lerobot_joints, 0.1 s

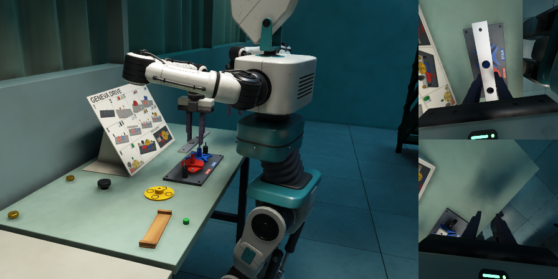R joints 112 60 -98 137 -74 90 -59, 299 -213 166, 0 0 -100, -70 -71 0, 42. L joints 103 34 -99 130 97 -83 19, 305 101 116, 0 1 -100, -97 -24 0, 35. Torso joints 383. Base. Camera -387 1173 541, 48 -82 -31, -86 -52 3
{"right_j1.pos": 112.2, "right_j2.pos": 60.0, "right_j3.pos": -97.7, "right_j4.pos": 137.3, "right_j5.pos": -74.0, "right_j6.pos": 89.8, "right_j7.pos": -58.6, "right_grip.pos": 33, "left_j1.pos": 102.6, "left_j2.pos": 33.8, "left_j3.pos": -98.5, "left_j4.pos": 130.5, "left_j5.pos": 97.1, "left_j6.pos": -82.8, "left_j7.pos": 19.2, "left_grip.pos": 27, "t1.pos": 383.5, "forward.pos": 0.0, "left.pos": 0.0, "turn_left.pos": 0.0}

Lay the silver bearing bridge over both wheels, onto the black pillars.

{"right_j1.pos": 112.2, "right_j2.pos": 60.1, "right_j3.pos": -97.7, "right_j4.pos": 137.3, "right_j5.pos": -73.9, "right_j6.pos": 89.8, "right_j7.pos": -58.7, "right_grip.pos": 33, "left_j1.pos": 101.6, "left_j2.pos": 32.3, "left_j3.pos": -99.0, "left_j4.pos": 130.1, "left_j5.pos": 95.7, "left_j6.pos": -81.8, "left_j7.pos": 20.3, "left_grip.pos": 19, "t1.pos": 383.6, "forward.pos": -0.1, "left.pos": 0.0, "turn_left.pos": 0.0}
